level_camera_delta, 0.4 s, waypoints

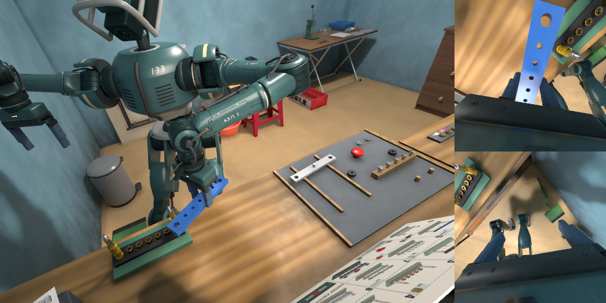R -577 312 538, 0 100 0, -100 0 7, 110. L -130 466 414, 0 100 0, -80 0 60, 40. Base. Camera 623, -8 60 80, 99 13 0

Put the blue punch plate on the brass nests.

R500500500500500500500 L338485465499549501490 B500500500
